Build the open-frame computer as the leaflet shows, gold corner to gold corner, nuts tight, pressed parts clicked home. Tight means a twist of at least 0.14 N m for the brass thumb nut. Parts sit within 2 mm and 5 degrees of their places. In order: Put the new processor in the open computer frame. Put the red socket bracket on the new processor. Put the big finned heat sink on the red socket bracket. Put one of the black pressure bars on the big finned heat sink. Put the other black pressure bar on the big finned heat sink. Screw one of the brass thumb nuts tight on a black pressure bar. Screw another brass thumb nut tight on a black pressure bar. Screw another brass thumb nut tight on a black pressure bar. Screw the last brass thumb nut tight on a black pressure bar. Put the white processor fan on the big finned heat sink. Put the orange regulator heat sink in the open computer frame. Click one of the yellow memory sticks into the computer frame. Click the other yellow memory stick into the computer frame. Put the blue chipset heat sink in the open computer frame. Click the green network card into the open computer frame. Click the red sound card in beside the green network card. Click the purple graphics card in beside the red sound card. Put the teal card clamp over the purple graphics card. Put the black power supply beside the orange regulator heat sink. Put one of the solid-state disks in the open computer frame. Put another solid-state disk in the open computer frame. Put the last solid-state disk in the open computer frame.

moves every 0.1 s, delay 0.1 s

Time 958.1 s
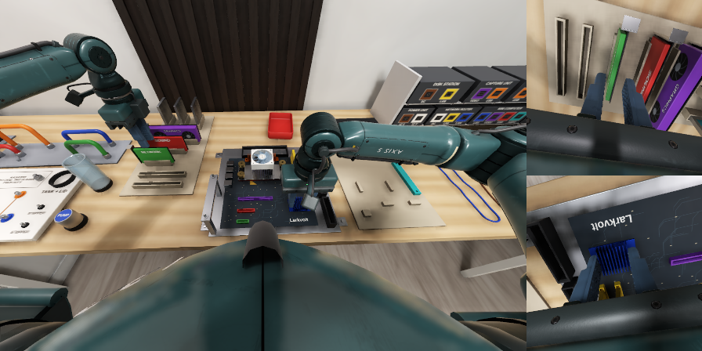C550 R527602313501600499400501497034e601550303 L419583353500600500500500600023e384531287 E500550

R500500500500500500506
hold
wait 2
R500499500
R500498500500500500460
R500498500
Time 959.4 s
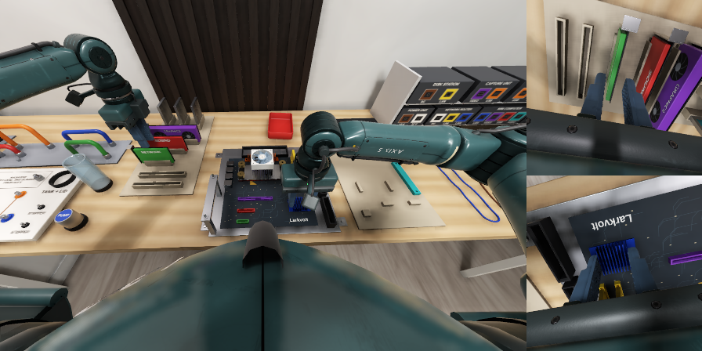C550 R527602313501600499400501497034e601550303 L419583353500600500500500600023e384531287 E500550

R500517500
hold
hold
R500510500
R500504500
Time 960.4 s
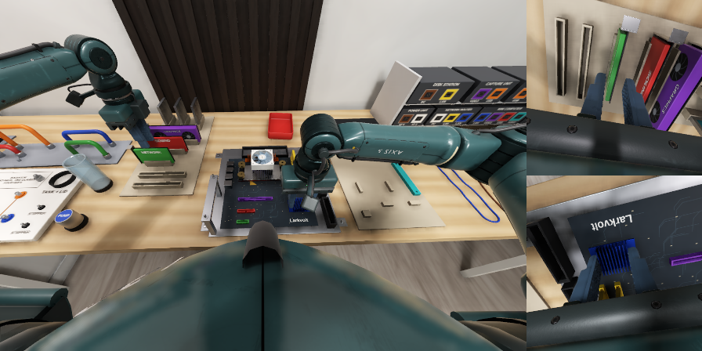C550 R527602313501600499400501497034e601549303 L419584353500600500500500600023e384531287 E500550

R500499500 L500510500500499500500
R500500500 L500516500
R500500500500500500510 L500519500
R500500500500500500506 L500517500
R500499500 L500514500
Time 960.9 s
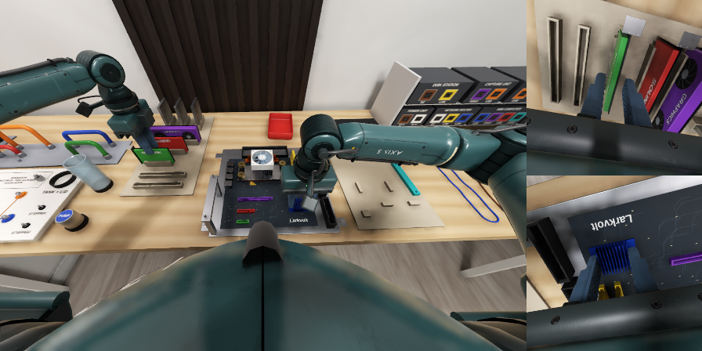C550 R527603313501600500400501497040e601550303 L419591353500600500499500600023e384533287 E500550

R501492500500501500500 L500508500
R503484500500503500500 L500504500500500500477
R508484502500508500500
R513488504500513500500 L500500500
R516492505500516500500
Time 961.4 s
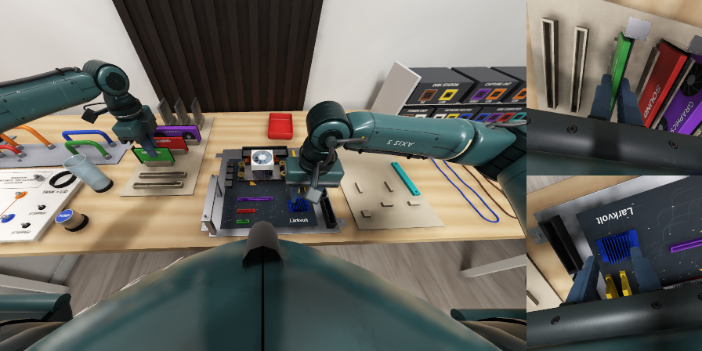C550 R529596314501600500400501506040e602547302 L419594353500600500499500600008e384535287 E500550

R517495505500518500491
R517497505500518499500
R517498505500518499500
R517499506500519500500
R518500506500519500500
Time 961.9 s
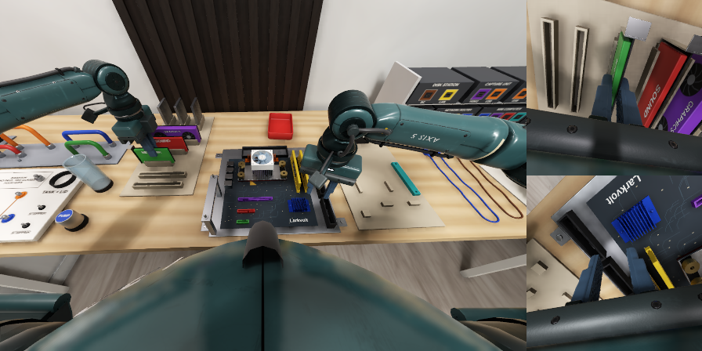C550 R539594317501600500408501540031e609545297 L419594353500600500499500600007e384535287 E500550

R518500505500518500500
R517500505500518500500
R517501506500518500500
R517501506500518500500
R517500505500519500500
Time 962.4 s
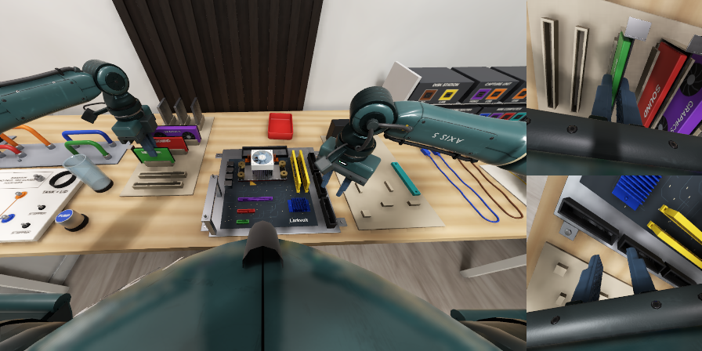C550 R548594320501600499428501569031e616545291 L419594353500600500499500600007e384535287 E500550

R518500505500518500500
R518501506500518500500
R517502506500518500500
R517501505500518500500
R517501505500519500500
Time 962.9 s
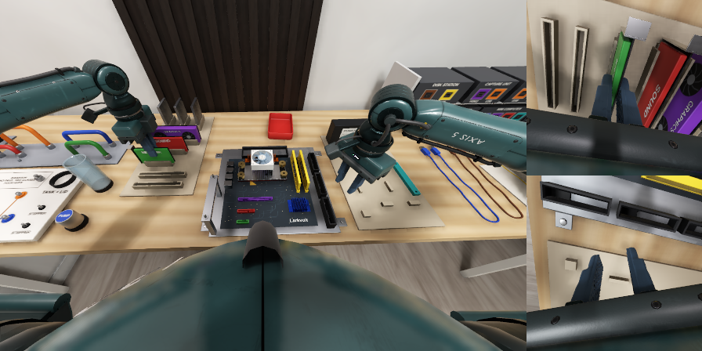C550 R558595322501600499457501590031e621545284 L419594353500600500499500600007e384535287 E500550

R517502506500519500500e508495490
R518502506500518500500
R517501505500518500500
R517501505500518500500
R517502506500518499500
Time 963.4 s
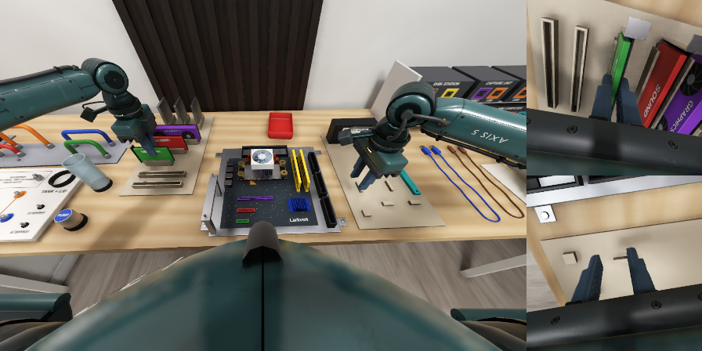C550 R568595325500600499491501600031e625543279 L419593353500600500499500600007e384535287 E500550

R518502506501518499500
R517502505501518500500
R517501505500519500500
R517501506500518500500
R518502506500518500500
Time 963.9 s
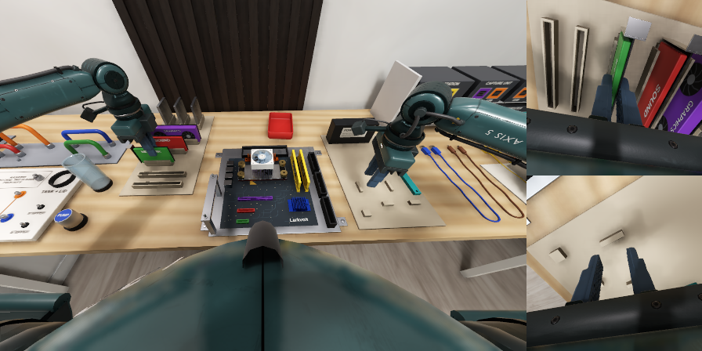C550 R578596328501600499527501596031e628543274 L419593353500600500499500600007e384535287 E500550

R518502506500518500500
R517502506500518500500
R517502505500519500500
R517502505500519500500
R517502505500518500500
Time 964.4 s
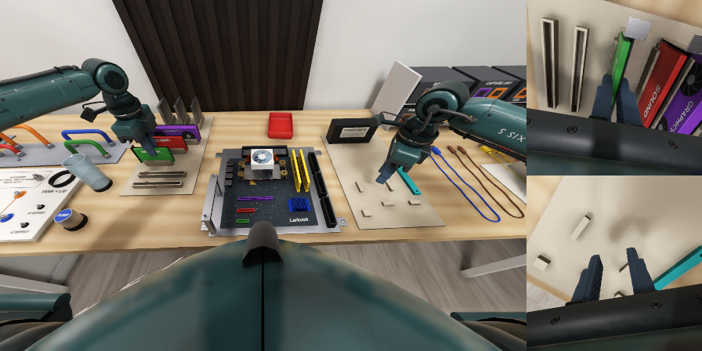C550 R587597331500600499559501581031e630543270 L419593353500600500499500600007e384535287 E500550

R518502506500518500500
R518502506501518500500
R517502505501518500500
R517502505500518500500
R517502506500519500500
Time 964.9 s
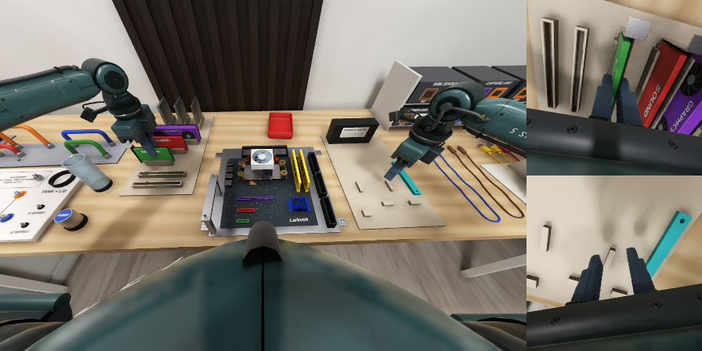C550 R597598334500600499583500556031e631543268 L419593353500600500499500600007e384535287 E500550

R517502506500519500500
R518501506500518499500
R518501505500518499500
R517502505500518500500e501496498
R515502505500516500500
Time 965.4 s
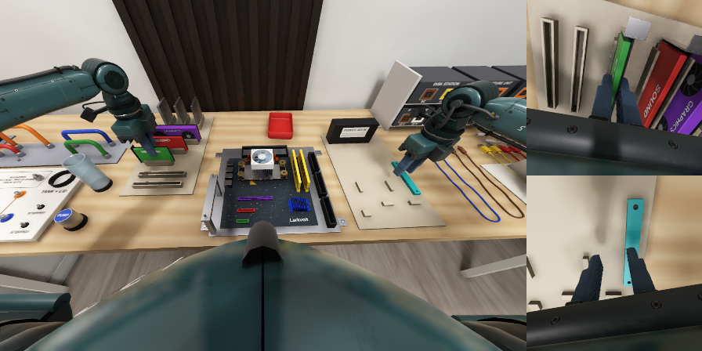C550 R607599337500600499597500523031e631543267 L419594353500600500499500600007e384535287 E500550

R512501504500512500500
R508502503500509500500
R505501502500506500500
R502500501500503500500
R501500500
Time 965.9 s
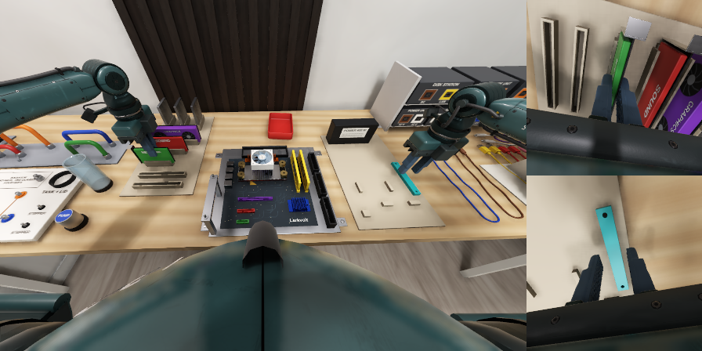C550 R612600339500600499600500504031e631543267 L419594353500600500499500600007e384535287 E500550

hold
hold
L500491500
L500481500
L502470498
L505463496e500485498
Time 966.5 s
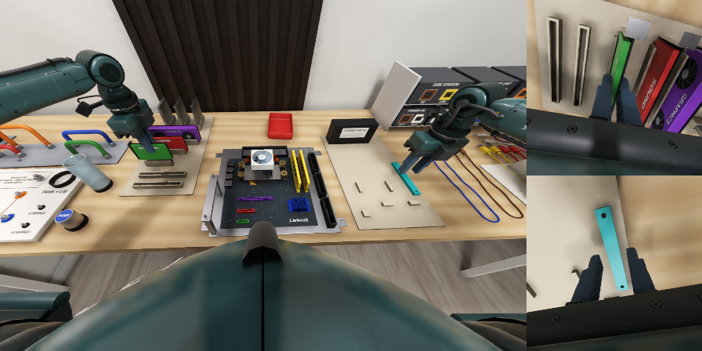C550 R612600339500600499600500503031e631543267 L419588353500600500499500600007e384534287 E500550

L512459491e502482500
L520459486
L528465480
L533472476
L536477473
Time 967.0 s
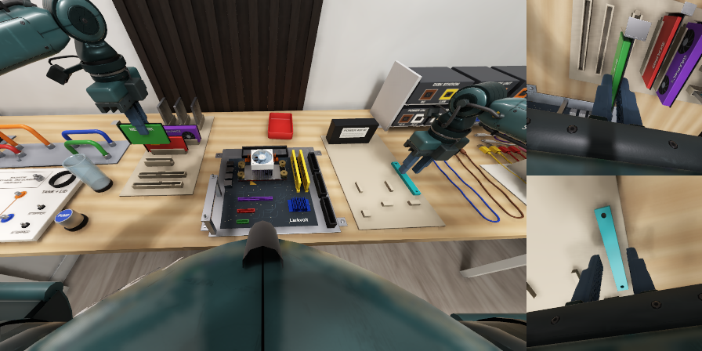C550 R612600339500600499600500504031e631543267 L429567345500600500499500600007e385526287 E500550

L538480472
L539484472e508487506
L540490471e509488507
L541495471e512490510
L541498471e514492512
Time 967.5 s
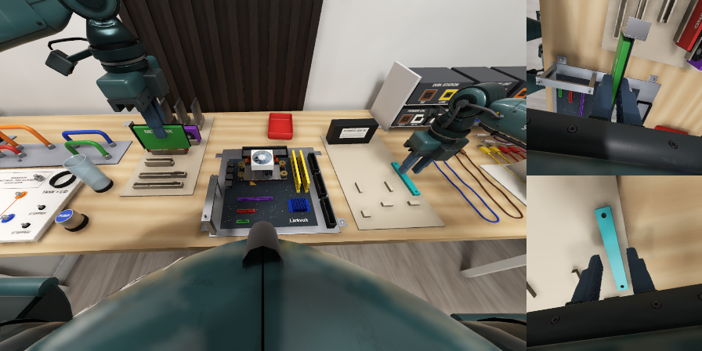C550 R612600339500600499600500504031e631543267 L451559329500600500499500600007e388520289 E500550

L541499470e516491513
L541500470e520490515
L541500470e524488516
L541500470
L541500470
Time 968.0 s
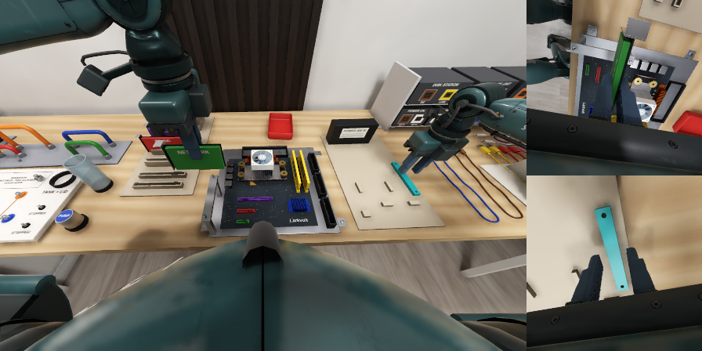C550 R612600339500600499600500504031e631543267 L473559313500600500499500600007e399514297 E500550

L540502471
L532515477500499500500
L522529484
L511541492500500499500e511514510
L504547498e504518508
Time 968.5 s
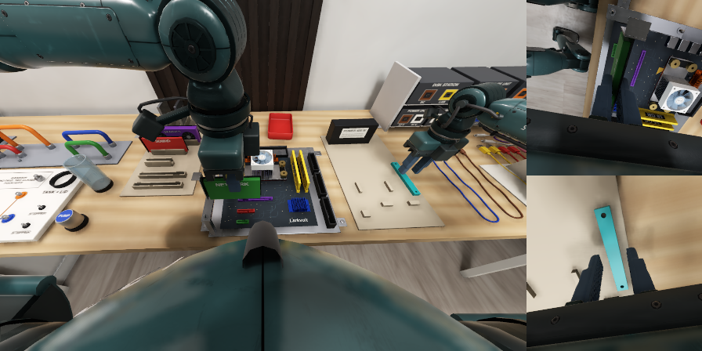C550 R612600339500600499600500504031e631543267 L490568300500600500498500600007e415511306 E500550

L501543500
L500535500
L499525500
L499517501
L500508501
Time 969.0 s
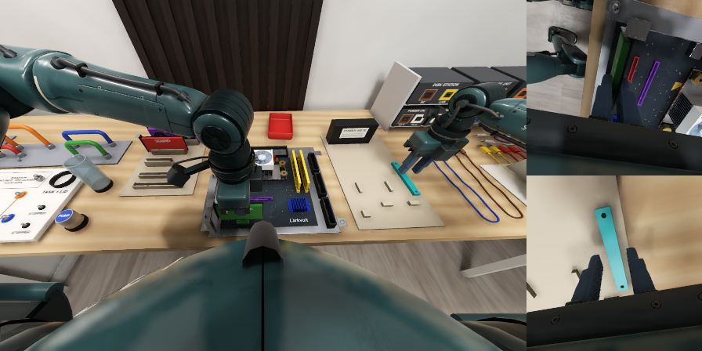C550 R612600339500600499600500504031e631543267 L490587300501600500498500600007e417521309 E500550

L500502500
hold
hold
L498502500
L496504499
L497505499
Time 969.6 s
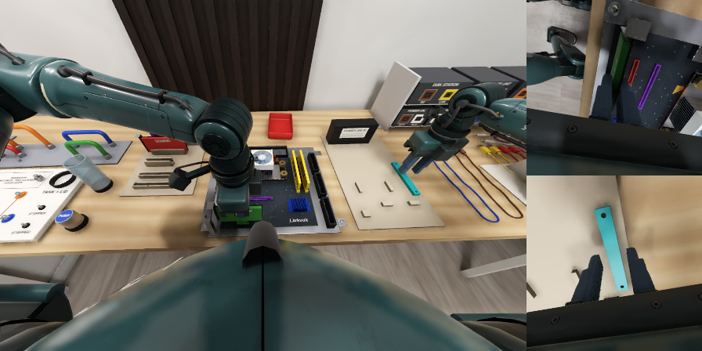C550 R612600339500600499600500503031e631543267 L490589300501600500498500600007e416522310 E500550

L499505500
L500505500
L500504500
L500503500
L500502500
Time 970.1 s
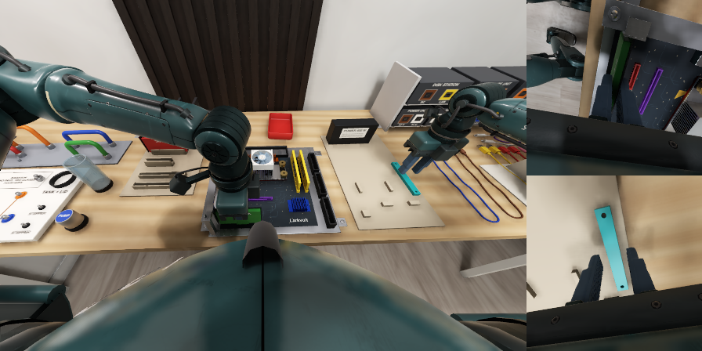C550 R612600339500600499600500504031e631543267 L489592300501600500498500600007e416524310 E500550

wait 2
L500506500
L500510500
L500515500
L500518500
L500519500
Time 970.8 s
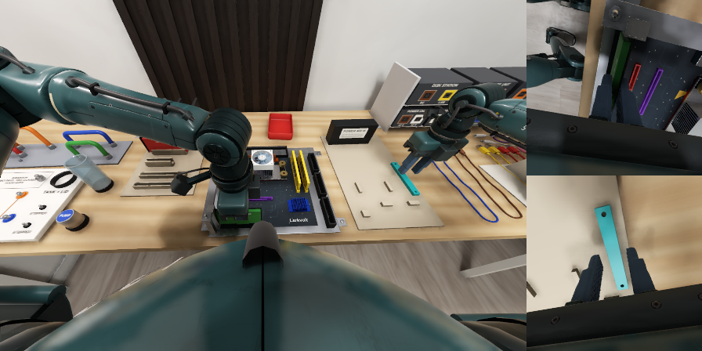C550 R612600339500600499600500504031e631543267 L489592300500600500498500600008e416525310 E500550

L500517500
L500512500
L500506500
L500502500
L500499500
L500498500
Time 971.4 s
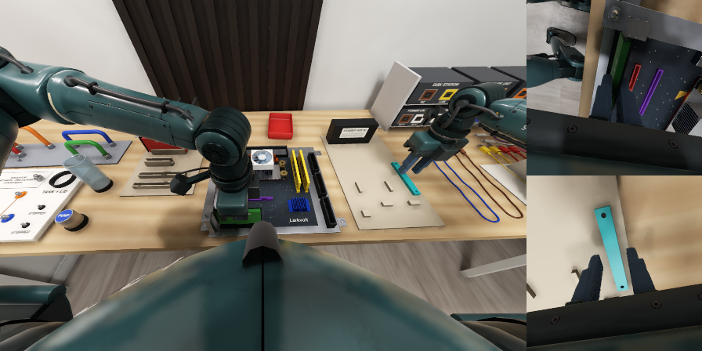C550 R612600339500600499600500504031e631543267 L489592300500600500498500600007e416524310 E500550

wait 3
L500499500
L500500500500500500510
L500500500500500500506
hold
hold
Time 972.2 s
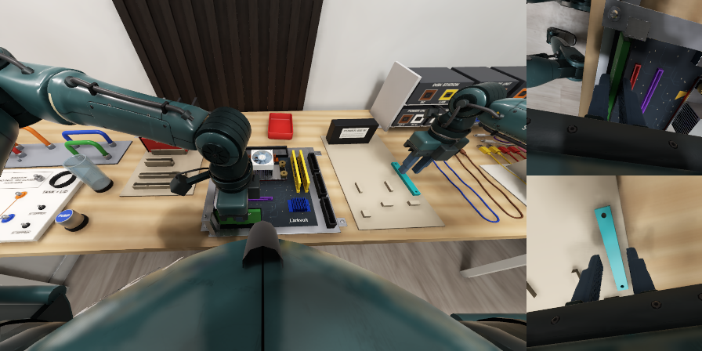C550 R612600339500600499600500504031e631543267 L489592300501600500498500600014e416525310 E500550

L500499500
L500491500e500491498
L500481500
L497470503
L491464508
L479470519
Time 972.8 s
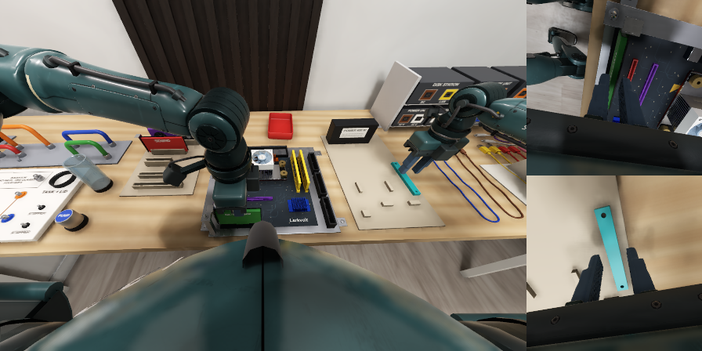C550 R612600339500600499600500504031e631543267 L489584300501600500498500600013e415519308 E500550

L468482530
L462491536
L460496537500500500509
L460500537e474507482
L460503537e479506484
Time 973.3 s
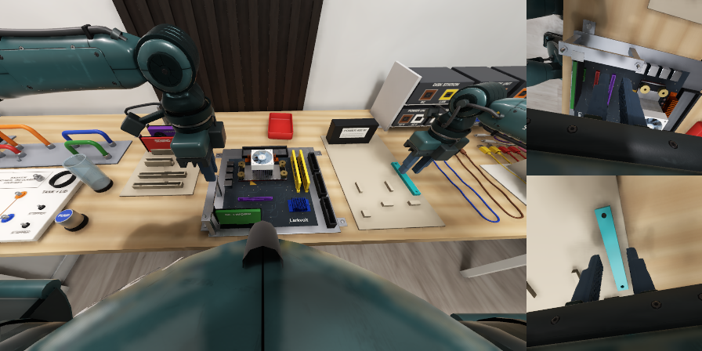C550 R612600339500600499600500504031e631543267 L472574316501600500498500600019e399520299 E500550

L460505537e483508487
L460507537500501501500e487508490
L461508537
L461508537
L461508536
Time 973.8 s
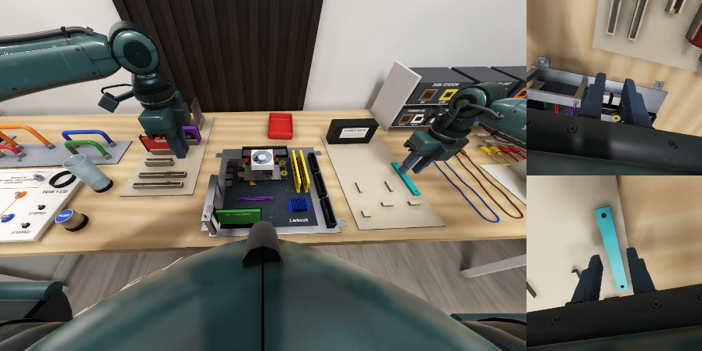C550 R612600339500600499600500503031e631543267 L450577337501600499499501600022e390524293 E500550

L461508537
L461509537
L462508536
L468507531e507501507
L474505526
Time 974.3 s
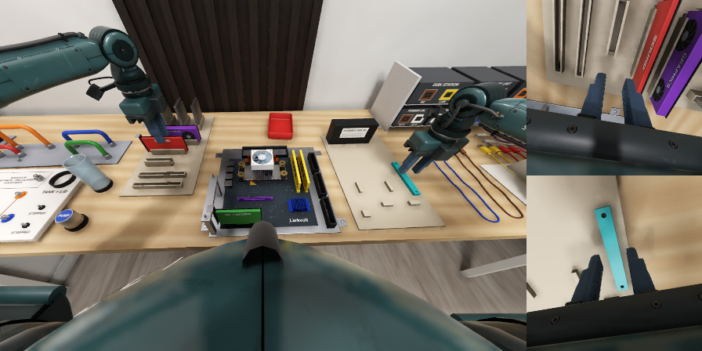C550 R612600339500600499600500504031e631543267 L428582357500600499499501600022e390528293 E500550

L481503520
L488503513501501500500
L494501507
hold
L501500500
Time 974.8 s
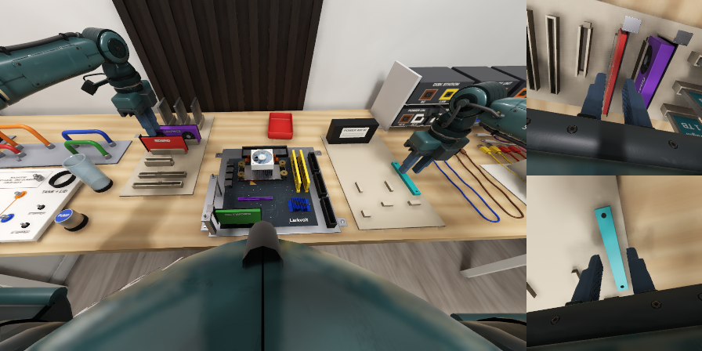C550 R612600339500600499600500504031e631543267 L418583367501600500499500600022e393529296 E500550

hold
hold
hold
L500505500
L500511500500499501500
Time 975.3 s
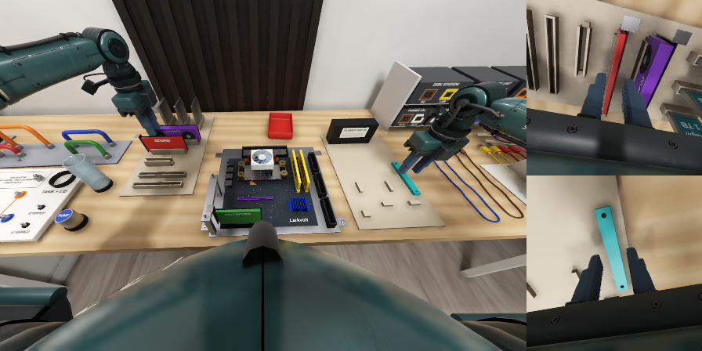C550 R612600339500600499600500504031e631543267 L419584367500600500500500600022e393529296 E500550

L500516500
L500517500
L500517500
L500514500
L500508500
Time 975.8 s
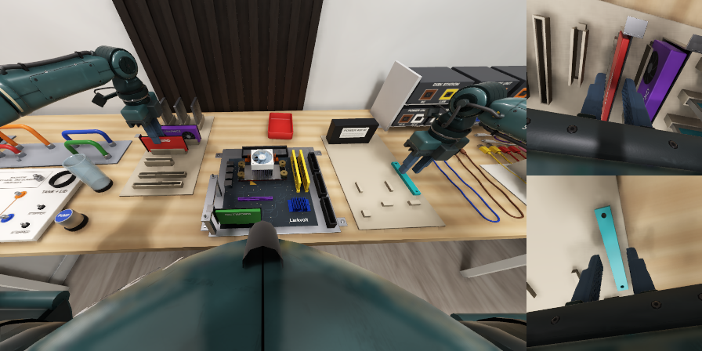C550 R612600339500600499600500504031e631543267 L419592367500600500499500600022e393532297 E500550

L500503500
hold
L500500500500500500478
hold
hold
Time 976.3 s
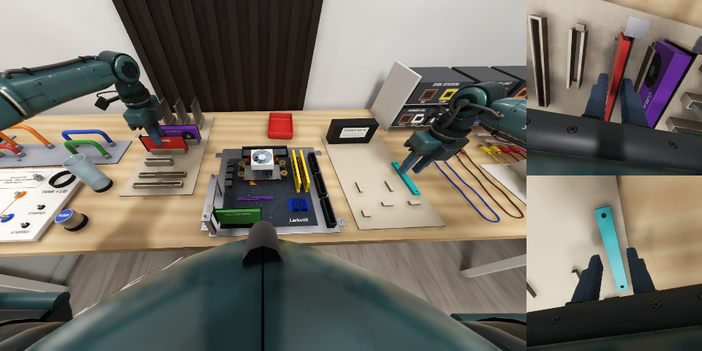C550 R612600339500600499600500504031e631543267 L419594367500600500499500600013e393533297 E500550

hold
hold
hold
L500491500
L500481500
L502470499e500485498
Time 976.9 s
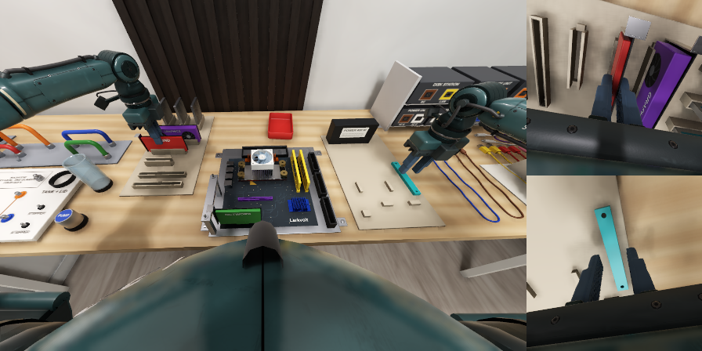C550 R612600339500600499600500504031e631543267 L419592367499600500499500600008e393533297 E500550

L505463496
L513460489
L521462482
L529467476
L534475472e497486493
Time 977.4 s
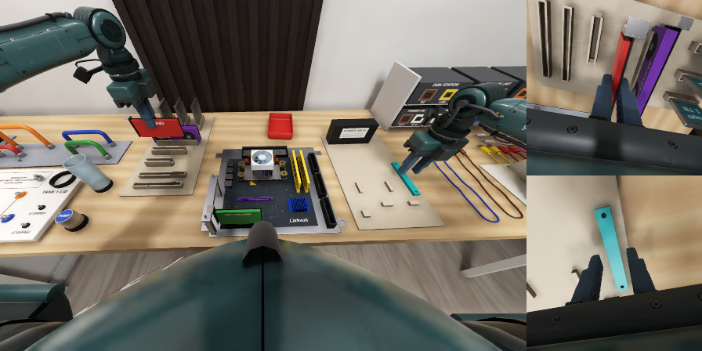C550 R612600339500600499600500504031e631543267 L424573362499600500499500600008e392525295 E500550

L536480470
L538483469499500499500
L539485469
L538486469
L539487469
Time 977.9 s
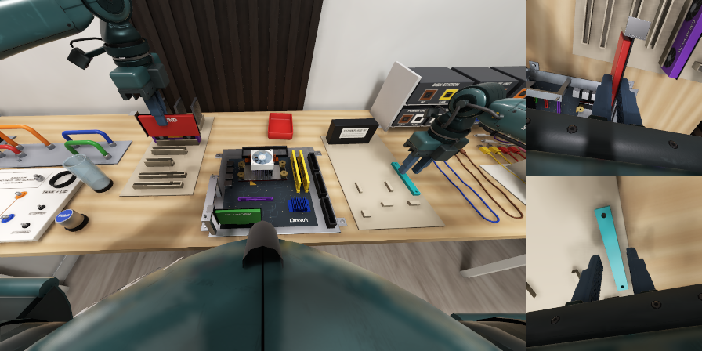C550 R612600339500600499600500504031e631543267 L444562346500600500499500600008e392519293 E500550

L540490469e511489506
L540492468e513486506
L539494468
L539496468
L540499468
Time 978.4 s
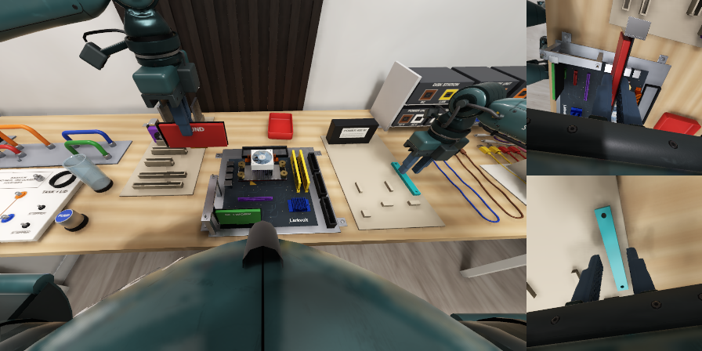C550 R612600339500600499600500504031e631543267 L465557328500600500499500600008e399513296 E500550

L540503468
L538508469e525491512
L533519473e524496512
L527531478500499499500e520504512
L516542488e514514512
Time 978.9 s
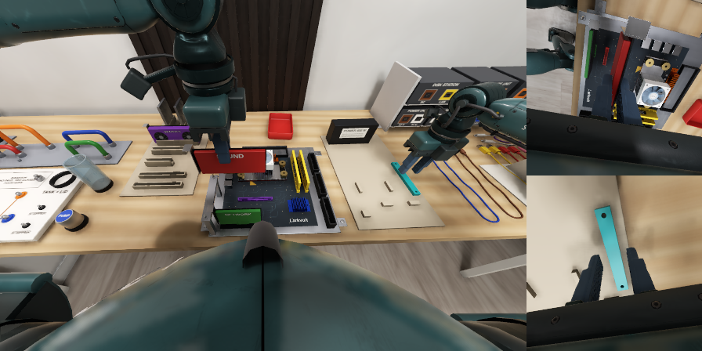C550 R612600339500600499600500504031e631543267 L486561311500600500499500600008e412509303 E500550

L506547496e507519510
L501543499
L500535500500500500500
L500525500
L500517500
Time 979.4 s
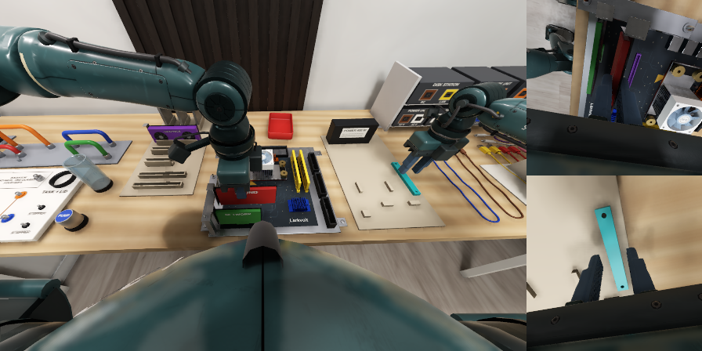C550 R612600339500600499600500504031e631543267 L490583307500600500498500600008e416518308 E500550

L500508500
hold
hold
L498502500
L496505500
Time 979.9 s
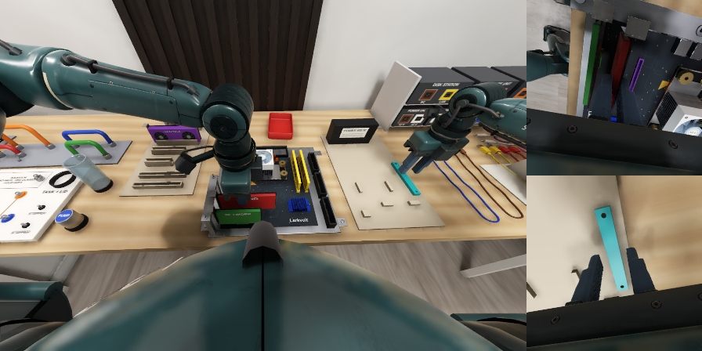C550 R612600339500600499600500503031e631543267 L490588307500600500498500600008e416520309 E500550

L496506500
L499506501
L500505501
L500504500
L500503500
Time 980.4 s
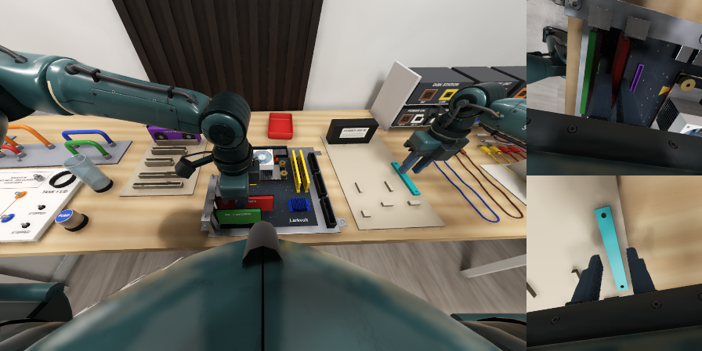C550 R612600339500600499600500503031e631543267 L489591307500600499498501600008e416522309 E500550

L500502500
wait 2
L500506500
L500510500
L500515500
L500518500
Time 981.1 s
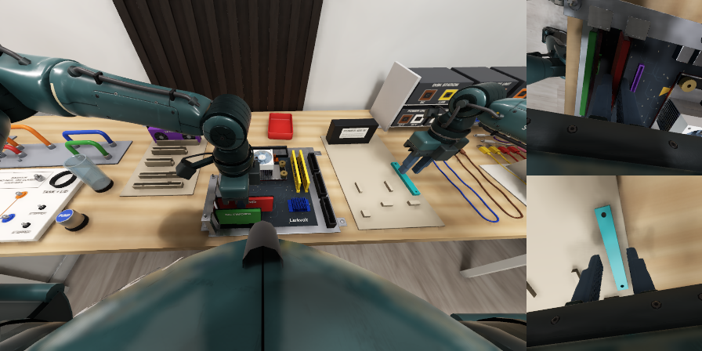C550 R612600339500600499600500504031e631543267 L489592307500600500498500600008e416522310 E500550

L500519500
L500517500
L500512500
L500506500
L500502500
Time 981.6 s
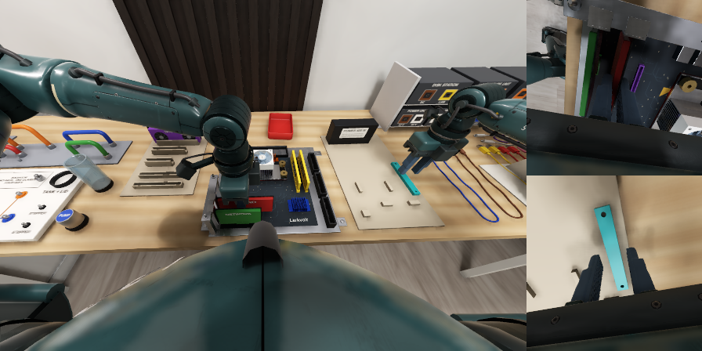C550 R612600339500600499600500504031e631543267 L489592307500600500498500600008e416523310 E500550

L500499500
L500498500
hold
hold
hold
L500500500500500500510
L500500500500500500506
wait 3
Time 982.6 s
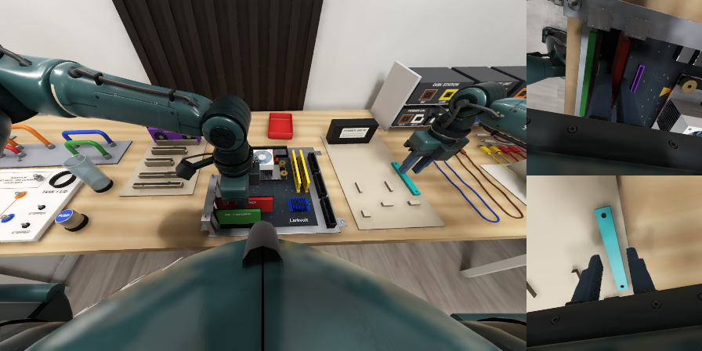C550 R612600339500600499600500504031e631543267 L489592307500600500498500600008e416523309 E500550

R500500500
L500498500
L500491500e500492498
L500482501
L496473505
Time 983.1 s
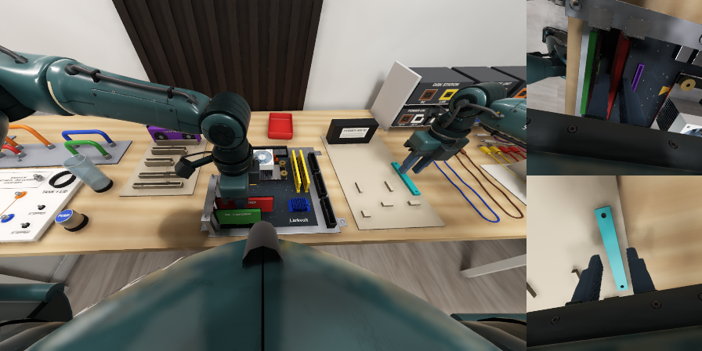C550 R612600339500600499600500504031e631543267 L489590307500600500498500600014e416521309 E500550

L489469512
L479474524
L470484534
L466492539e476502487
L465496540500500500520
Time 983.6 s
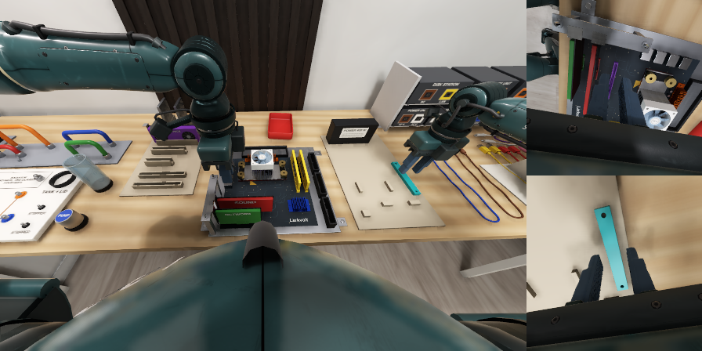C550 R612600339500600499600500504031e631543267 L481576317500600500498500600014e407517304 E500550

L465499540
L465503540
L465505540
L465506539
L466506539501501501500e498503499
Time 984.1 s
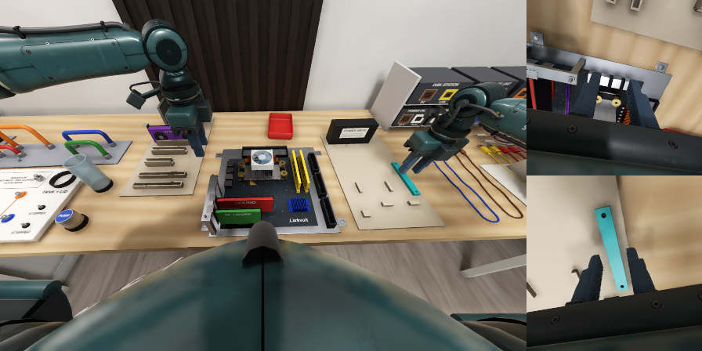C550 R612600339500600499600500504031e631543267 L461577340500600499498501600034e398521299 E500550

L466507540
L467506540
L466507539500500500500
L466507540
L468507539
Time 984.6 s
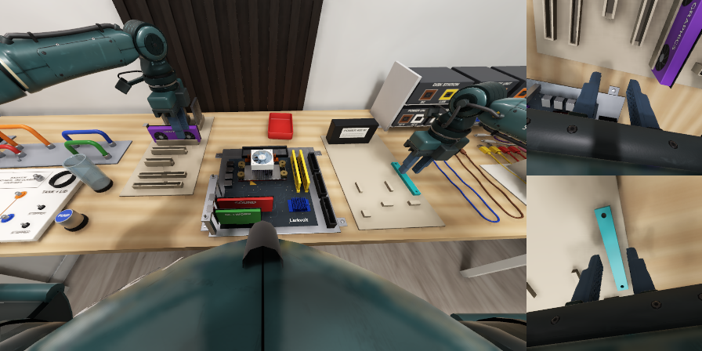C550 R612600339500600499600500504031e631543267 L442580362500600499498501600034e399525301 E500550

L472506534
L477504528
L484503520
L490502514
L496501507501501500500
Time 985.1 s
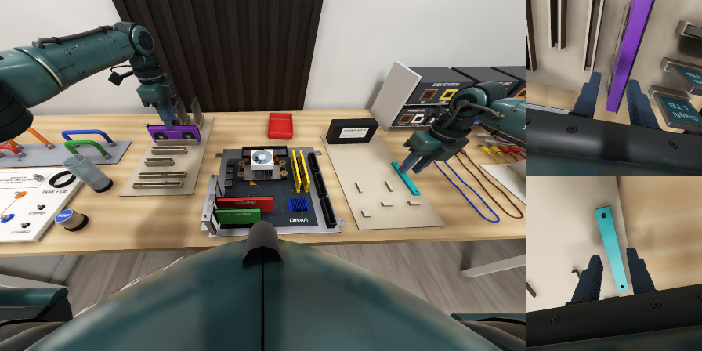C550 R612600339500600499600500504031e631543267 L428583379500600499498501600034e408529307 E500550

L499501502
L500500501
hold
hold
hold
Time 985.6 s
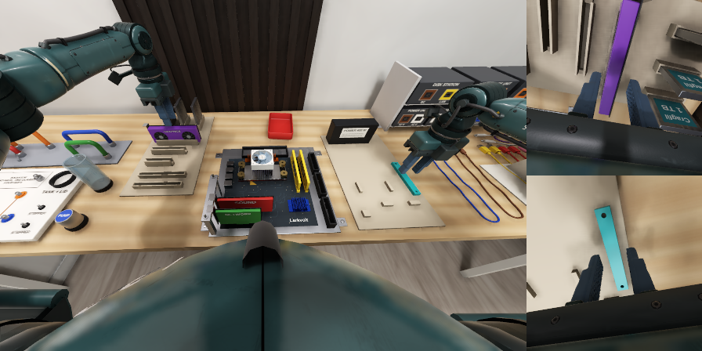C550 R612600339500600499600500504031e631543267 L426584381500600500499500600034e410529308 E500550

hold
L500505500e500499500
L499511500e499501499
L500516500
L500519500500499500500
L500517500
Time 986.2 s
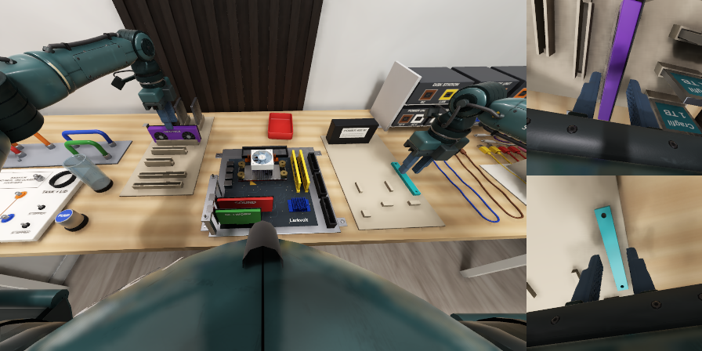C550 R612600339500600499600500504031e631543267 L426588381500600500499500600034e409530308 E500550

L500513500
L500508500
hold
L500501500
L500500500500500500466
